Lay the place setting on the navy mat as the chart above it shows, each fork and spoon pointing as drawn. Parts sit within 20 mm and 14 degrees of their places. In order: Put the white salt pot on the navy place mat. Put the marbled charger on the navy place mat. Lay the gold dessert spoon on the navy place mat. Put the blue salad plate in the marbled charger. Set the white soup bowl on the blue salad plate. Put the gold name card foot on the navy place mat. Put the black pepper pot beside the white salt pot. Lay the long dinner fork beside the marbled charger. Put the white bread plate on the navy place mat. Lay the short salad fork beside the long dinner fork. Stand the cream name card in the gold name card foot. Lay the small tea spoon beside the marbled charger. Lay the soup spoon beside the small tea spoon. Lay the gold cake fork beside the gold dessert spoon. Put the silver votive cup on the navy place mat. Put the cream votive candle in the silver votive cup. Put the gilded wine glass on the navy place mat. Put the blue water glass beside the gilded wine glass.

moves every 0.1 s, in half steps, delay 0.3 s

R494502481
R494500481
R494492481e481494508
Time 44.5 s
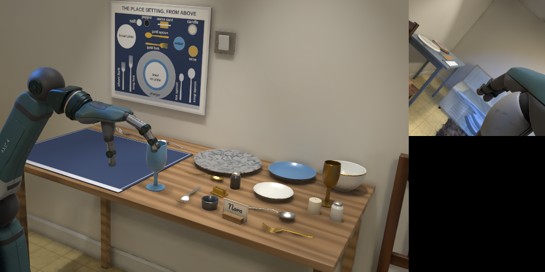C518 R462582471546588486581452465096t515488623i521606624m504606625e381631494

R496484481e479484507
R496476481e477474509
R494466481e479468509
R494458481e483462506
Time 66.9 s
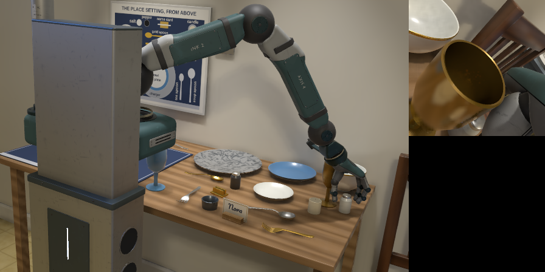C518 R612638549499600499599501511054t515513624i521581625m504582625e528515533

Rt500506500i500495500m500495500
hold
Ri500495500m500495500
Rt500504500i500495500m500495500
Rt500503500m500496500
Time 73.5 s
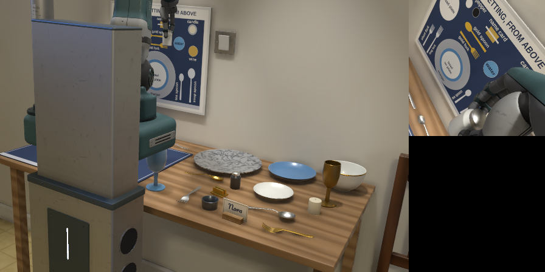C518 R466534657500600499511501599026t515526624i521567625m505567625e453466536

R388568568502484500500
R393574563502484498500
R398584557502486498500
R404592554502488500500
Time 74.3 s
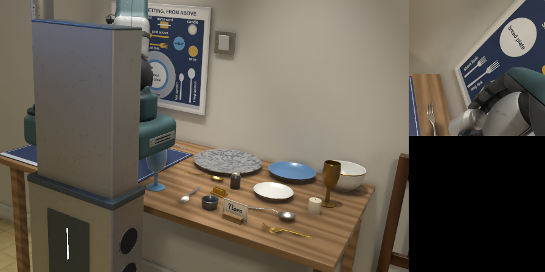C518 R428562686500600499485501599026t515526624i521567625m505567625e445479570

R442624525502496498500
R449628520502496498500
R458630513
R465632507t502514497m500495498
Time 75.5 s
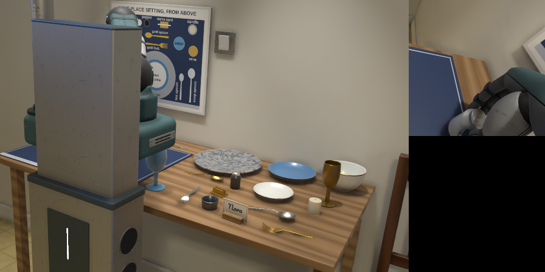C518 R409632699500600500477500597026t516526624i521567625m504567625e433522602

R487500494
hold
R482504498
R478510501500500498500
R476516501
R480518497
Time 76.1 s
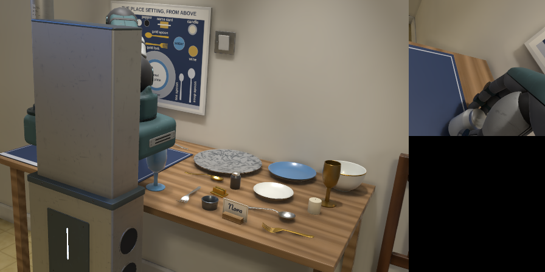C518 R409633699500600500477500597026t516526624i521567625m504567625e433523603

R485512494
hold
hold
hold
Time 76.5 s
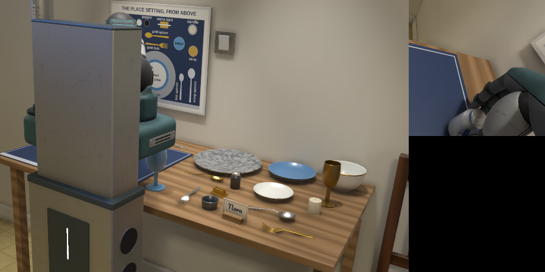C518 R408636701500600500477500597026t516526624i521567625m504567625e432527604

R487500494
Rt500510498i500493499m500496499
Rt500504500i500498500m500499500
Rt500499500i500501500m500501500
Rt500497500i500503500m500503500
Rt500495500i500505500m500505500
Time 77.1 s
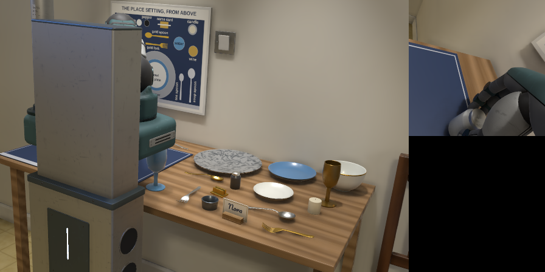C518 R408636701500600500477500597027t516525624i521567625m504567625e432527604

Rt500492500i500509500m500509500
Rt500494500i500506500
hold
Ri500501500
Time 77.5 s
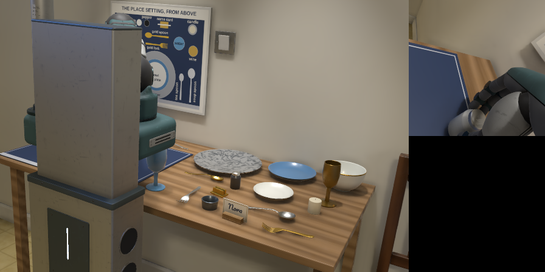C518 R408636701500600500477500597035t516521625i521572625m504571625e432527604

Rt499500500
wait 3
R487490492
R487474492
R487454494
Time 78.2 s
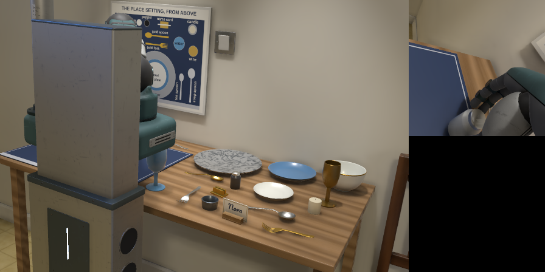C518 R408636701500600500477500597046t515516625i521577625m504577625e432527604

R487442494
R487444494
R487454492
R485472494
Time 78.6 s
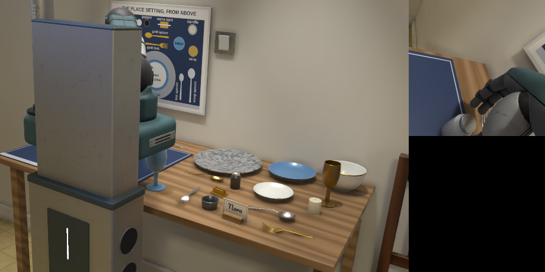C518 R408629701499600500477500597046t515516625i521577625m504577625e433523603

R485490494
hold
hold
hold
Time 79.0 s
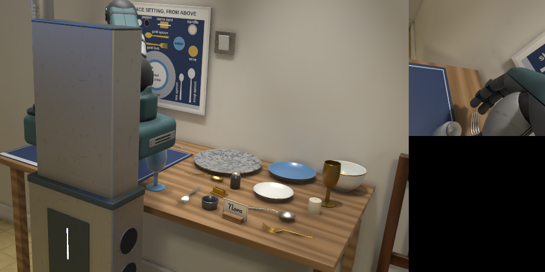C518 R408621701499600500477500597046t515516625i521577625m504577625e433516600

hold
R504498486499500496500t500506500i500495500m500495500
R525498479497500492500
R557504465494496487500t500505500i500495500m500495500
R583510454488492480500t500505500i500495500m500496500
R598514448483486478500t500501500i500499500m500501500
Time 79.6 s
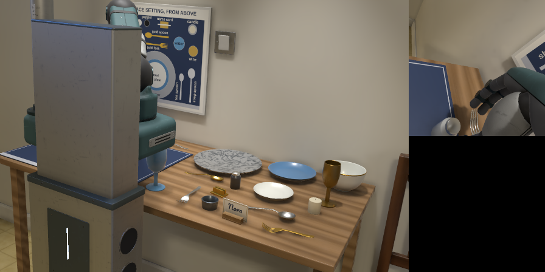C518 R410621699501600499476501597040t515519625i521574625m504575625e434516600

R604516445479482475500t501508498i499495499m500498499
R608516446477480477500t500502500i500498500m500497500
R610518448475478479500t500506499i500496499m500498500
R610518448472476480500t501511497i500493498m500497499
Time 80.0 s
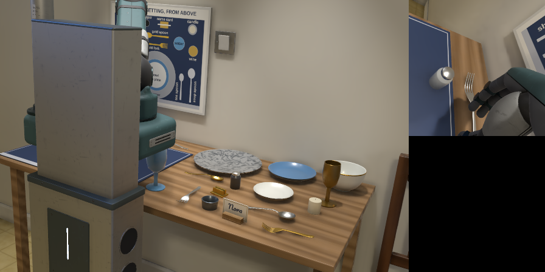C518 R435623689517598488468517593030t515525624i521569625m504572625e443509598

R612516448472474482500t500498500i500501500m500499500
R614516448472474486500m500500501
R618516447473476490500
R618518447474478495500i500502501
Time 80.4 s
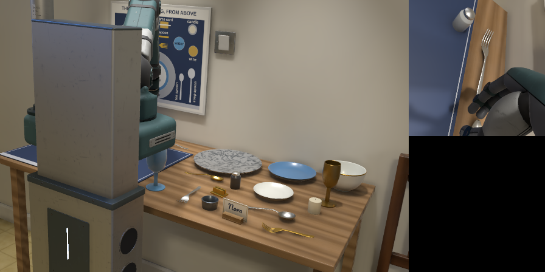C518 R457627679532592476457537583017t516533622i521563624m504568624e451509598

R618516449476482497500
R613516450478486501500
R605516451482490502500
R580514462488496502500
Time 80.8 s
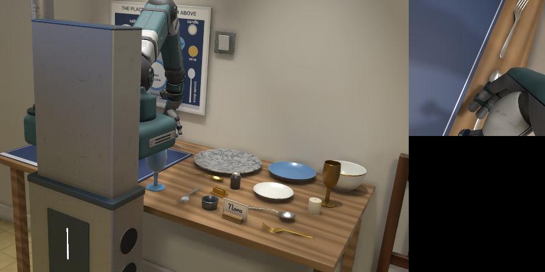C518 R484630667543584466446554565028t515526624i521568625m504569625e463511599

R552512475
R524506487498500500500
hold
hold
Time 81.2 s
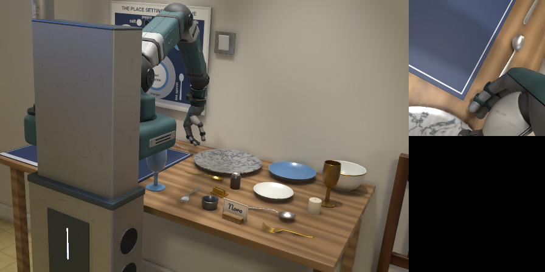C518 R504633659543580458442560555028t515526624i521569626m504569625e476517598

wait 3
R497502496
R497502494
hold
hold
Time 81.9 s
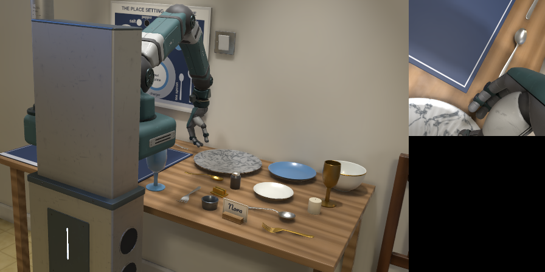C518 R506633658543580458442560555028t515526624i521569626m504569625e478517598

R498500498
R498502498
R502516500
R510532501
R513540494
R514538486500502500500
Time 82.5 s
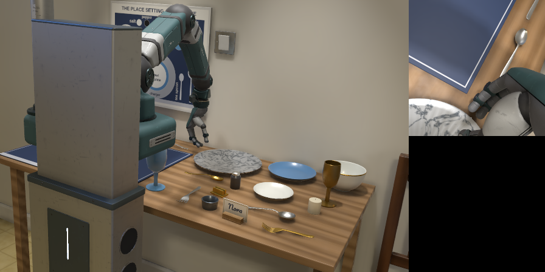C518 R506634658543580458442560555028t515526624i521569626m504569625e478519598

R512524483500504500500
R512508485500504500500
R508502487
hold
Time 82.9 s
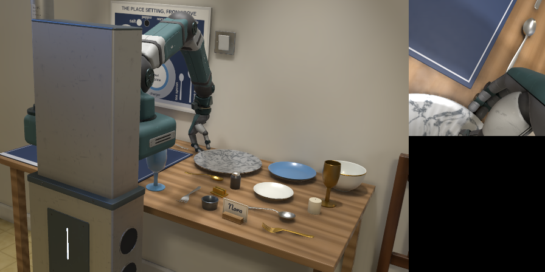C518 R509641657543580457442560555028t515526624i521569626m504569625e480523600

hold
hold
Rt500504500i500499499
hold
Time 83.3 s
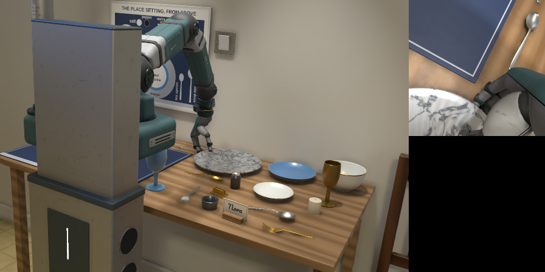C518 R510642656542580457443560556028t515526624i521569626m504568625e481523599

Rt500504500i500499500
Rt500503500i500501500
Rt500503500
Ri500501500
Rt500503500
hold
Rt500502500
Rt499502500
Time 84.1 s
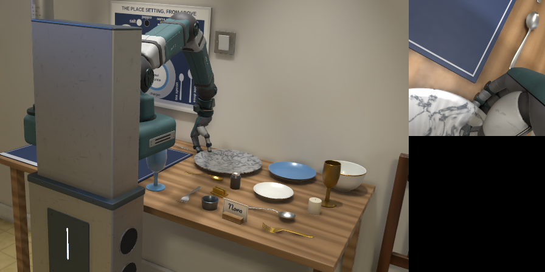C518 R510642655542580457443560556021t516532624i521570625m504568625e481523599

Rt499502500
Rt500502500
Rt500502500
Rt500499500i500499500m500499500
Rt501508497i500493499m500497499
Rt502517493i499487497m500493498
Rt503523490i499483495m500491497
hold
R499500496t502515493i500487495m500493497
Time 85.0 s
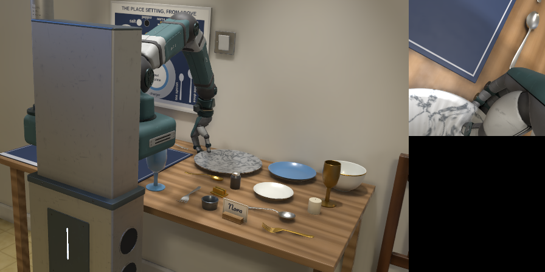C518 R510642655542580457443560556011t516540622i521566625m504567625e481523599

Ri500486495
R499494496t502515493m500492497
R501482494t502516493
R505464493
R508446489
